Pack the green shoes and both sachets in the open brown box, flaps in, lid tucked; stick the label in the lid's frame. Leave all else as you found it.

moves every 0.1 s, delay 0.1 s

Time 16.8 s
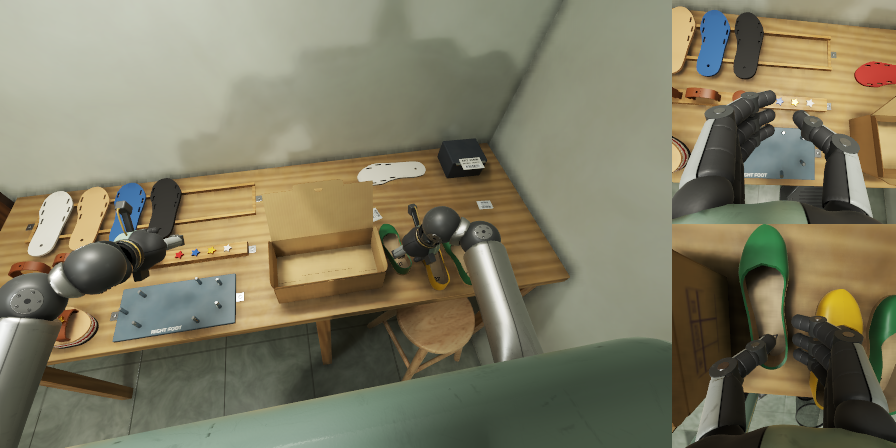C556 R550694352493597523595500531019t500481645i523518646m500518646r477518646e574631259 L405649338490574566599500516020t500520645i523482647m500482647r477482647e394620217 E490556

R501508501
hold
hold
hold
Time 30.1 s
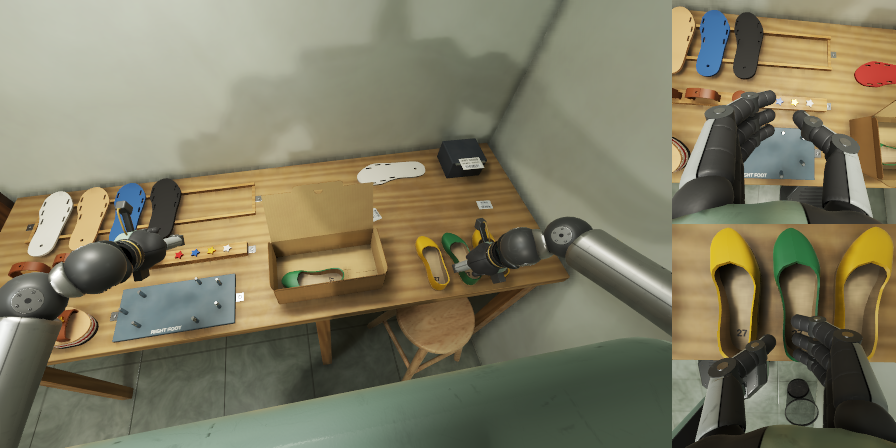C556 R586691340493596526597500525018t500481644i523517646m500517647r477517646e627598258 L405649338490574566599500516020t500520645i523482647m500482647r477482647e393620217 E490556

R499515501495500499500e480523505
R499513500496500499500e482519504
R500510499497500499500e488512503
Rr500501501
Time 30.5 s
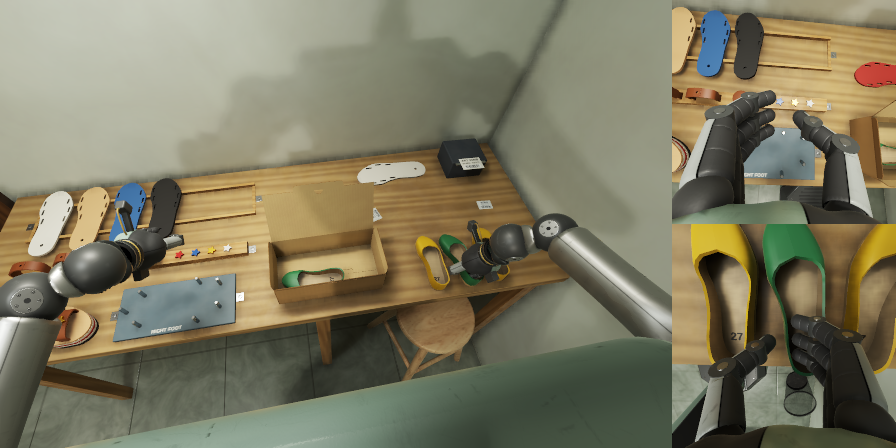C556 R586697340494598520597500526018t500481644i523517646m500517647r477517646e620606260 L405649339490574566599500516020t500520645i523482647m500482647r477482647e393620217 E490556

Rr500501501
hold
hold
hold
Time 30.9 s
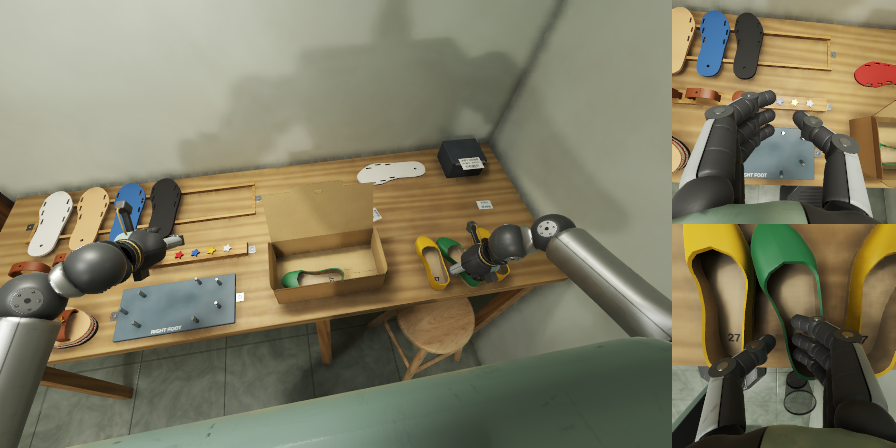C556 R586697340494598520597500526018t500481644i523517646m500517647r477518647e620606260 L405649339490574566599500516020t500520645i523482647m500482647r477482647e393620217 E490556

Rt500502501i500497500m500496500r500496500
Rt500504500i500495500m500495500r500494499
R500499499m500495500
Rt500505500i500495500m500495500r500494500
Rt500504500i500495500m500495500r500495500
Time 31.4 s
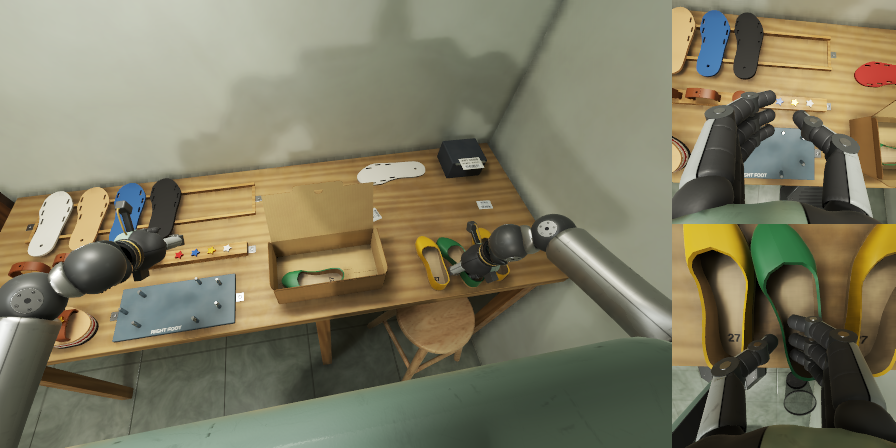C556 R586697340494598520597500526010t500485645i523512646m500512647r477512647e620606260 L405649339490574566599500516020t500520645i523482647m500482647r477482647e393620217 E490556

Rt500504500i500495500m500495500r500495500
Rt500505500i500495500m500495500r500494500
Ri500495500m500495500r500494500
Rt500503499i500499499m500498499r500498499
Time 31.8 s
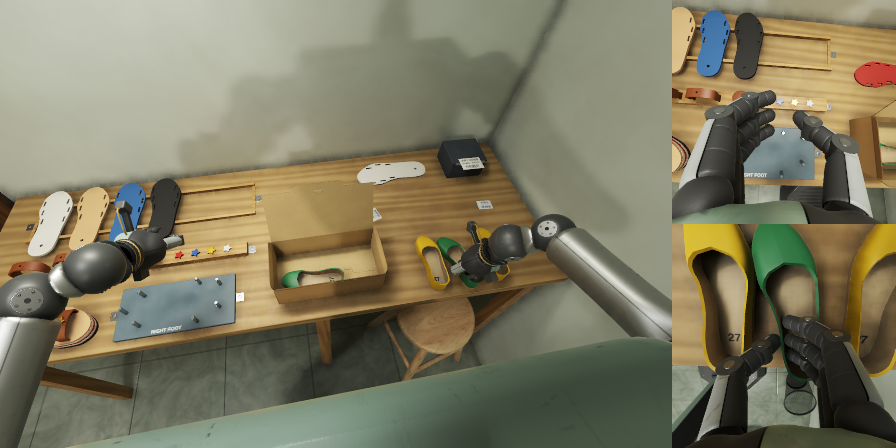C556 R586697340494598520597500526001t500488645i523507647m500507647r477508648e620606260 L405649339490574566599500516020t500520645i523482647m500482647r477482647e393620217 E490556

Rt500510495i500496498m500495498r500494497
Rt500517491i500493496m500492496r500491495
Rt500519489i500492496m500490495r500489494
R500494499502500501500t500519490i500491496m500489495r500489495
